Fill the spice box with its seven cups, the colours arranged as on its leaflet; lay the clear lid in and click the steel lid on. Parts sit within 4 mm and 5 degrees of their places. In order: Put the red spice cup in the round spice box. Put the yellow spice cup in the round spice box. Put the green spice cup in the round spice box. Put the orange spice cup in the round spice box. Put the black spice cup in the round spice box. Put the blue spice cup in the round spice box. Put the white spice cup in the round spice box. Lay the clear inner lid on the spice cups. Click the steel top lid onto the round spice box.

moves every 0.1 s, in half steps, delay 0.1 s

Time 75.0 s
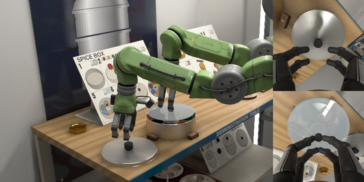C519 R523613552486599503480500402015t518485646i518516646m482505642r482495642e607568545 L484621510487599503481500402044t519530631i518470630m482470630r482529630e564574484

hold
hold
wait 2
L504498501
hold
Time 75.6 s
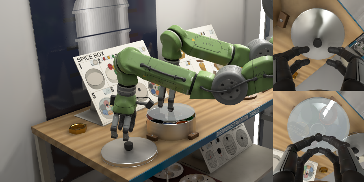C519 R523613552486599503480500402015t518485646i518516646m482505642r482495642e607568546 L484621510486599503481501402044t519530631i518470630m482470630r482529630e564574484

R503498500
hold
hold
R504504501 L500522503
R503508503 L496546507
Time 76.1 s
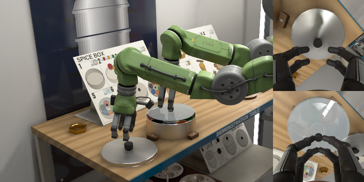C519 R523614552486599503480500402015t518485646i518516646m482505642r482495642e607568546 L484623511486599503481500402044t519530631i518470630m482470630r482529630e564574484

R503512503 L497548506
R501514501 L500534503t500496500i500502500m500502500r500497500
R503518500 L503522500t500490500i500508500m500508500r500492500
R504520498 L504512498t500487500i500512500m500512500r500488500
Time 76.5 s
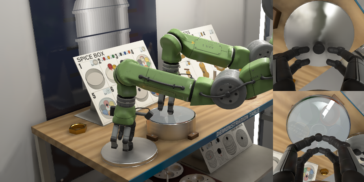C519 R522618552486599503480500402015t518485646i518516646m482505642r482495642e607569546 L483632511487599503481500402037t519525631i518473630m482472630r482527630e564577485

R504518498 Li500512500m500512500r500488500
R504516498t500514494i500479491m500488494r500512494 Lt500504500i500501500m500502500r500499500
R503512500t500505498i500493497m500496498r500504498 Lt500501497i500507496m500504497r500496497
Rt500499500i500501500m500501500r500499500 Lt500495495i500515491m500510493r500489493
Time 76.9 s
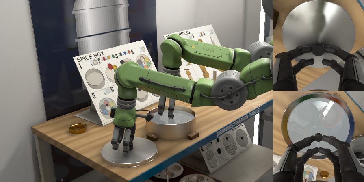C519 R523622552486599503480500402016t518485646i518517646m482506643r482494643e608570546 L483633511486599503481501402028t519522630i518479630m482481630r482518630e564578484

Rt500499500i500501500m500501500r500499500 Lt500492495i500516491m500513492r500486492
Rt500498500i500501500m500501500r500499500 Lt499496498i500508496m500504498r500496498
Rt500498500i500502500m500502500r500498500 Lt499493498i500509497m500500502r500500502
Rt500494500i500505500m500508501r500492501
